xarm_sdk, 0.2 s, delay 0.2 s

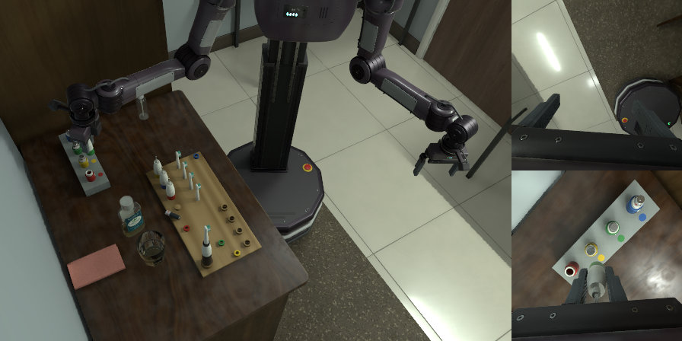R 301 -647 130, -3 -13 -99, -98 19 0, 26. L 375 457 106, 0 0 -100, 0 -100 0, 110. Base. Camera 1217 -239 1256, -59 8 -80, 4 100 7
right.set_servo_cartesian([300.7, -646.6, 130.2, 180.0, -7.5, -101.1])
right.set_gripper_position(198)
left.set_servo_cartesian([375.3, 456.7, 106.2, 180.0, 0.1, 0.0])
left.set_gripper_position(850)
base.move(0.0, 0.0, 0.0)

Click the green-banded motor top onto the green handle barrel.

right.set_servo_cartesian([255.0, -703.3, 129.8, 179.9, -7.8, -101.2])
right.set_gripper_position(108)
left.set_servo_cartesian([375.2, 456.4, 106.4, 180.0, 0.1, 0.0])
